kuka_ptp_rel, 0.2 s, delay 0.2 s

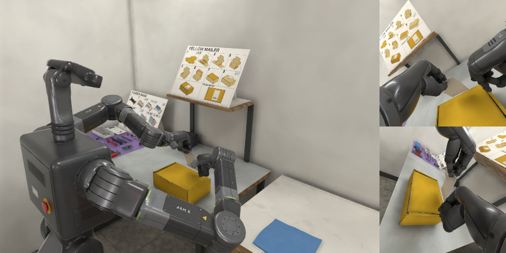R joints 55 46 -46 102 90 -58 -26, 498 -118 125, 13 28 -95, 39 87 31, 0, tips 21 44 81, 17 48 124, 6 44 74, -10 40 67, -22 39 60. L joints 103 15 -101 114 30 -92 103, 511 -24 202, 50 0 -87, -87 0 -50, 0, tips 14 -42 124, 21 -52 125, 4 -54 125, -12 -49 121, -27 -50 110. Torso joints 294. Base. Camera -276 -806 720, 67 66 -34, 70 -72 0

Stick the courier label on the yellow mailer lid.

R: PTP_REL {A1 -1.97, A2 -0.38, A3 -0.40, A4 -0.80, A5 -0.63, A6 1.54, A7 -1.74}
L: GRIP(0.3)
